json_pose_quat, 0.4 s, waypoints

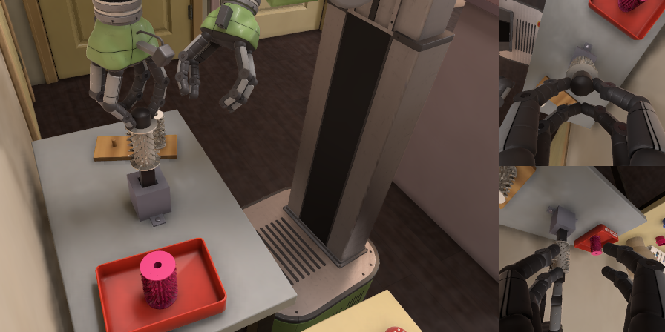R 374 58 195, 57 35 -74, -51 86 1, 56, tips 18 -36 146, 18 36 146, -18 36 146, -18 -36 147. L 503 47 201, 0 0 -100, 96 29 0, 22, tips 19 18 146, 18 -19 145, -18 -5 141, -18 5 141. Base. Camera 682 576 591, -46 -58 -67, -82 56 7
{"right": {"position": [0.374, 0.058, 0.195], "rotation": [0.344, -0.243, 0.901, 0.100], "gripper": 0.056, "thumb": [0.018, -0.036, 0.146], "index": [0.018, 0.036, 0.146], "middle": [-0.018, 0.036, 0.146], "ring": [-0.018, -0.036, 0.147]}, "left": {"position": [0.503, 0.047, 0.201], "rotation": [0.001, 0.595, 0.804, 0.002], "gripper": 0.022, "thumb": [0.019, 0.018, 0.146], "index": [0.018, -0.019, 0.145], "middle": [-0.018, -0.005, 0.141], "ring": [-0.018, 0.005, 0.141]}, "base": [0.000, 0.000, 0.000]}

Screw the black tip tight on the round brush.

{"right": {"position": [0.374, 0.058, 0.196], "rotation": [0.350, -0.240, 0.900, 0.100], "ring": [-0.018, -0.037, 0.147]}, "left": {"position": [0.486, 0.051, 0.202], "rotation": [-0.001, 0.904, 0.427, -0.002], "gripper": 0.007, "thumb": [0.018, -0.011, 0.131], "index": [0.018, 0.021, 0.123], "middle": [-0.018, 0.018, 0.126], "ring": [-0.018, -0.018, 0.126]}}
